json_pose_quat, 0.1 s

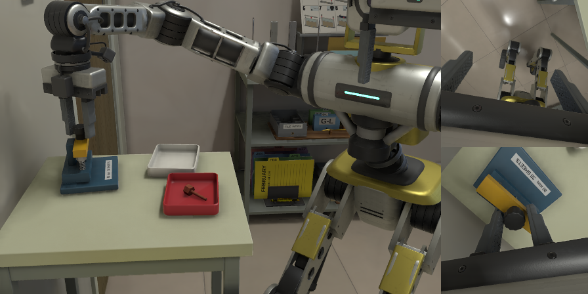R 520 -388 104, 0 0 -100, -31 95 0, 34. L 369 164 263, 0 0 -100, 0 -100 0, 110. Base. Camera 997 357 418, -71 -59 -38, -64 77 0
{"right": {"position": [0.520, -0.388, 0.104], "rotation": [0.001, -0.156, 0.988, -0.001], "gripper": 0.034}, "left": {"position": [0.369, 0.164, 0.263], "rotation": [0.000, 1.000, 0.000, 0.000], "gripper": 0.110}, "base": [0.000, 0.000, 0.000]}

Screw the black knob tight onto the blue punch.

{"right": {"position": [0.520, -0.388, 0.105], "rotation": [0.001, -0.381, 0.925, -0.001]}}
